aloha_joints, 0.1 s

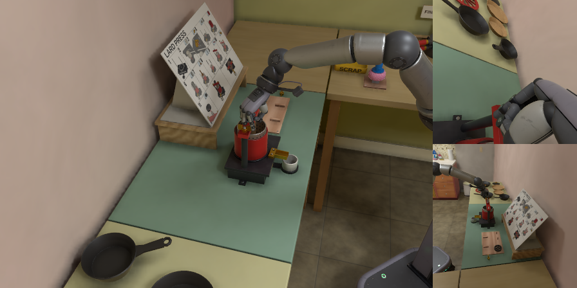R joints 145 9 -47 80 58 -53 -73, 522 -417 211, -1 0 -100, 100 6 -1, 0, tips 18 37 68, 14 43 105, 5 37 62, -8 34 56. Torso joints 677. Base. Camera 1021 375 943, -33 -69 -65, -88 46 -5
[2.532, 0.153, -0.812, 1.405, 1.008, -0.930, -1.271, 0.00, 0.018, 0.037, 0.068, 0.014, 0.043, 0.105, 0.005, 0.037, 0.062, -0.008, 0.034, 0.056, 0.677, 0.000, 0.000, 0.000]

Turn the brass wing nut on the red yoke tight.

[2.521, 0.073, -0.855, 1.465, 1.048, -0.828, -1.100, 0.00, 0.018, 0.037, 0.067, 0.011, 0.051, 0.107, 0.005, 0.037, 0.062, -0.008, 0.034, 0.056, 0.678, 0.000, 0.000, 0.000]
